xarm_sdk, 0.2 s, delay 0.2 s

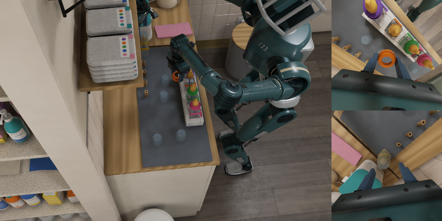R 615 -219 1084, 0 0 -100, 49 87 0, 66. L 471 56 1061, 0 0 -100, -49 87 0, 48. Base. Camera 627 984 2290, -6 -52 -85, -100 9 1
right.set_servo_cartesian([615.2, -219.3, 1083.9, -179.8, -0.1, 150.8])
right.set_gripper_position(507)
left.set_servo_cartesian([471.4, 56.5, 1060.7, 179.9, 0.1, -150.9])
left.set_gripper_position(367)
base.move(0.0, 0.0, 0.0)

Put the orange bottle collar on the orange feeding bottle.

right.set_servo_cartesian([615.4, -219.3, 1084.5, -179.8, 0.0, 150.8])
left.set_servo_cartesian([418.3, 32.6, 1085.8, 179.8, 0.0, -107.2])
left.set_gripper_position(290)
base.move(-0.1, -0.1, 0.0)
